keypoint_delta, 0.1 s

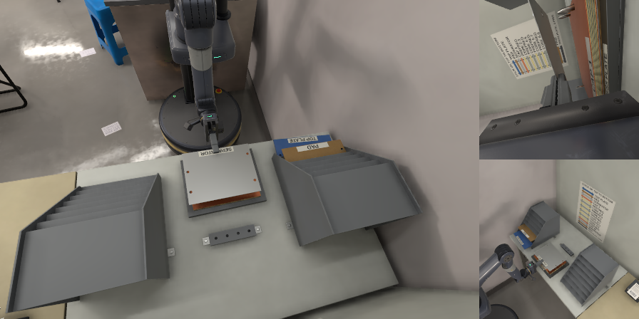R -24 713 391, 23 -2 -97, 0 100 -2, 1. Base. Camera 798, 7 89 45, 100 -8 0

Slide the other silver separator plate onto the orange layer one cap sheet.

R507513500501502501501493500
